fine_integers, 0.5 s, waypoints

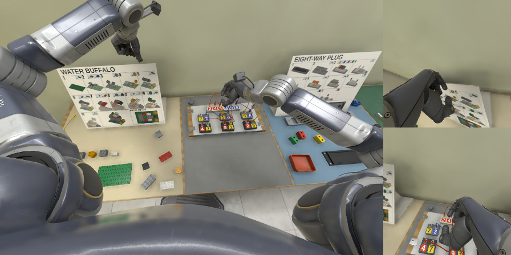R 503 -91 227, 0 51 -86, 100 1 0, 12, tips 17 28 106, 17 66 108, 6 43 74, -10 40 66, -22 39 59. L 594 276 331, 0 0 -100, -67 -74 0, 8, tips 18 -31 107, 18 -64 108, 6 -43 74, -10 -40 66, -21 -39 60. Base. Camera 101 -1 671, 49 5 -87, 9 -100 -1
50320,-9101,22719,-19143,-19284,-5214,1226,1739,2755,10626,1726,6632,10802,627,4330,7425,-998,4026,6586,-2157,3894,5943,59425,27577,33139,-29266,11347,78,791,1753,-3064,10656,1806,-6365,10789,642,-4344,7447,-981,-4044,6586,-2141,-3937,5951,0,0,0

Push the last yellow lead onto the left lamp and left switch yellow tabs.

50275,-8602,22779,-19290,-19269,-5159,1261,1695,2722,10670,1703,6642,10804,625,4333,7438,-989,4033,6626,-2115,3891,5877,59365,28152,33028,-29319,11362,27,769,1755,-3055,10657,1815,-6379,10794,642,-4348,7461,-986,-4006,6553,-2118,-3938,5964,-1946,7556,2311
